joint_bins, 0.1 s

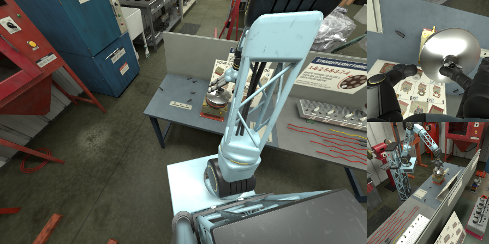R joints 2 17 -28 116 10 50 -104, 552 -239 1038, 0 0 -100, 37 93 0, 49, tips 0 -36 158, 30 124 157, 0 37 160, -30 124 157. Torso joints 476. Base. Camera 9 187 1615, 54 -12 -83, -22 -98 0

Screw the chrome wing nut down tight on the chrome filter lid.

127 125 131 132 126 127 121 79 128 128 128 128 128 128 128 127 128 128 128 128 128 128 128 128
